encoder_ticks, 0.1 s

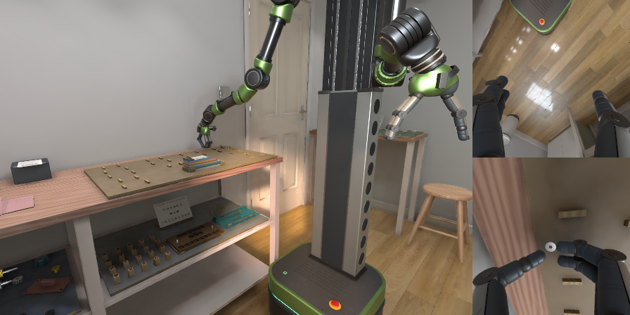R joints 72 16 52 -30 -27 -140, 220 -729 29, 0 -9 -100, 0 100 -9, 15, tips 0 -16 129, 12 15 131, -12 16 131. L joints 22 -12 116 -42 -110 -89, 321 391 213, 0 0 -100, -58 82 0, 126, tips 0 75 145, 12 -74 147, -12 -74 147. Torso joints 839. Base. Camera 1018 530 295, -63 -75 -22, -76 65 -3
2863,2225,2640,1711,1744,454,15,0,-16,129,12,15,131,-12,16,131,2297,1916,3371,1573,799,1031,126,0,75,145,12,-74,147,-12,-74,147,839,0,0,2048

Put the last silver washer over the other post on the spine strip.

2863,2246,2577,1664,1781,506,14,0,-17,129,12,15,130,-12,15,130,2297,1916,3371,1573,799,1031,126,0,75,145,12,-74,147,-12,-74,147,839,0,0,2048
